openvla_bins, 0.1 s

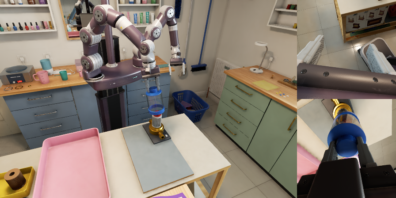R 25 -57 924, 16 88 45, 98 -19 2, 44. L 227 -201 1338, 4 99 -13, -100 5 8, 94. Base. Camera 1654, 1 -84 -54

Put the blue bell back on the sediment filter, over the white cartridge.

132 142 135 129 113 128 94 128 128 128 128 128 128 255 128 128 128
